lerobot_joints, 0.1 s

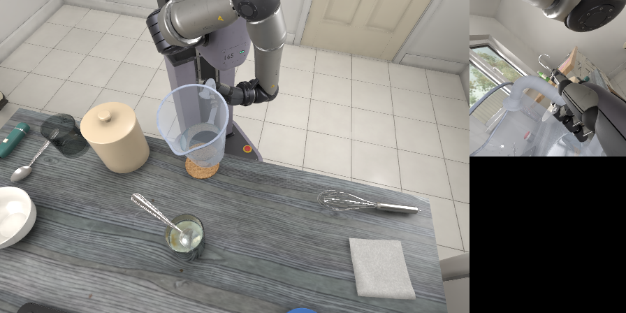R joints 133 -17 35 131 -49 -113 -73, 282 -175 206, 56 -80 23, -82 -57 0, 0, tips 46 84 66, 19 35 50, 5 37 44, -10 36 41. Torso joints 661. Camera 678 -364 684, -43 30 -85, 52 85 4
{"j1.pos": 133.1, "j2.pos": -17.1, "j3.pos": 34.7, "j4.pos": 131.0, "j5.pos": -49.2, "j6.pos": -112.7, "j7.pos": -73.1, "grip.pos": 0, "thumb_x.pos": 45.9, "thumb_y.pos": 84.2, "thumb_z.pos": 65.7, "index_x.pos": 19.3, "index_y.pos": 35.3, "index_z.pos": 49.7, "middle_x.pos": 4.7, "middle_y.pos": 36.6, "middle_z.pos": 44.0, "ring_x.pos": -10.1, "ring_y.pos": 35.5, "ring_z.pos": 41.3, "t1.pos": 660.6}

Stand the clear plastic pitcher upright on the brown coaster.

{"j1.pos": 125.2, "j2.pos": -19.5, "j3.pos": 31.8, "j4.pos": 128.8, "j5.pos": -47.2, "j6.pos": -113.9, "j7.pos": -63.0, "grip.pos": 0, "thumb_x.pos": 46.4, "thumb_y.pos": 83.9, "thumb_z.pos": 66.0, "index_x.pos": 19.0, "index_y.pos": 36.7, "index_z.pos": 48.1, "middle_x.pos": 4.5, "middle_y.pos": 40.0, "middle_z.pos": 44.1, "ring_x.pos": -10.3, "ring_y.pos": 37.8, "ring_z.pos": 39.5, "t1.pos": 661.4}
